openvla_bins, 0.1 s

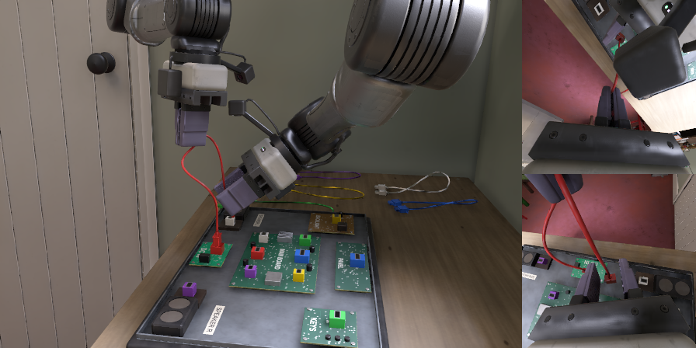R -50 35 770, -80 60 6, -16 -30 94, 33. L -100 -52 717, -8 97 22, 60 22 -77, 2. Base. Camera 344, 1 -96 -27

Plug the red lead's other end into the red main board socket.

128 128 128 128 128 128 0 128 128 128 128 128 128 1 128 128 128
